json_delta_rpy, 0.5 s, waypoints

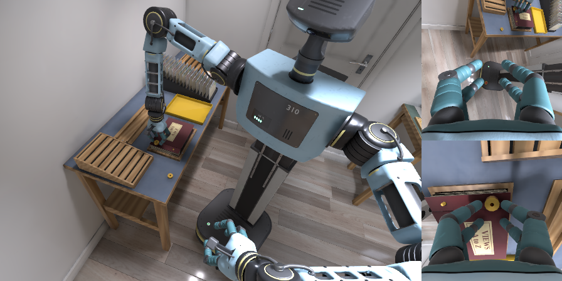R 217 -469 868, 0 0 -100, 35 -94 0, 30, tips 19 -23 131, 19 23 131, -19 23 131, -19 -23 131. L 453 80 1113, -24 -63 -74, -90 -14 41, 31, tips 19 24 131, 19 -23 131, -19 -23 131, -19 23 131. Base. Camera 638 140 1667, -56 -39 -73, -66 74 11

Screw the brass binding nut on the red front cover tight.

{"right": {"position": {"x": 16.7, "y": -12.3, "z": -3.2}, "rotation": {"roll": -0.1, "pitch": 0.1, "yaw": 64.4}, "grip": 0.26, "thumb": {"thumb_x": 0.0, "thumb_y": -0.8, "thumb_z": -0.4}, "index": {"index_x": 0.0, "index_y": -0.2, "index_z": 0.0}}, "left": {"position": {"x": 0.5, "y": 0.2, "z": -0.2}, "thumb": {"thumb_x": 0.0, "thumb_y": -0.1, "thumb_z": 0.0}, "index": {"index_x": 0.0, "index_y": -0.7, "index_z": 0.1}, "middle": {"middle_x": 0.0, "middle_y": 0.2, "middle_z": 0.0}, "ring": {"ring_x": 0.0, "ring_y": -0.1, "ring_z": 0.0}}, "base": {"forward": 0.0, "left": -0.1, "turn_left": 0.0}}
